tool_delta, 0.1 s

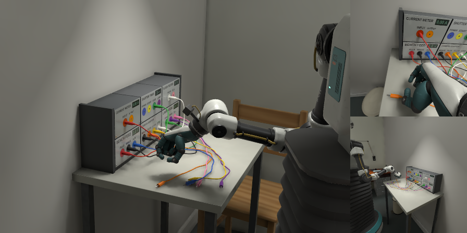R -19 557 1288, -35 87 -35, -70 0 72, 7, tips 18 31 106, 18 63 108, 7 44 74, -10 41 66, -22 39 59. Base. Camera 621, 1 30 95, 100 -2 0

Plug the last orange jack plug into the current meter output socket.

R508477531507500484500t500500500i500500500m500500500r500501499l500500500 B500500500
